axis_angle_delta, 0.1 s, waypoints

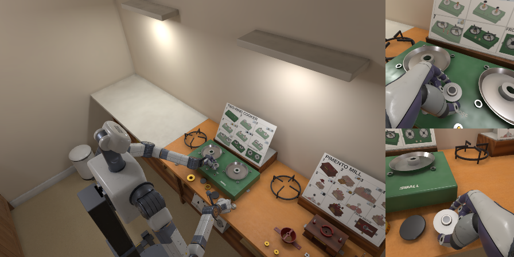R 502 -202 886, 29 53 -80, 88 -48 0, 35, tips 15 12 124, 15 80 125, 6 45 63, -10 43 56, -22 42 51. L 648 6 950, 42 -45 -79, -73 -69 1, 24, tips 14 -20 125, 14 -75 126, 6 -43 74, -10 -40 66, -21 -39 59. Base. Camera -112 -878 2323, 43 62 -66, 76 -64 -11

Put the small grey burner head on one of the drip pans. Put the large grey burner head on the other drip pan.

right position: 0.0 0.0 0.0; gripper: 2.0; thumb: 0.2 1.8 -0.3; index: 0.2 -1.8 -0.3; middle: 0.0 0.0 0.0; ring: 0.0 0.0 0.0; little: 0.0 0.0 0.0
left position: 0.2 0.1 0.1; rotation: 0.46 -0.88 0.11 0.4; gripper: 0.8; thumb: 0.2 -1.6 -0.4; index: 0.2 1.6 -0.4; middle: 0.0 0.0 -0.3; ring: 0.0 0.0 -0.3; little: 0.1 -0.1 -0.3
base: 0.0 0.0 0.0
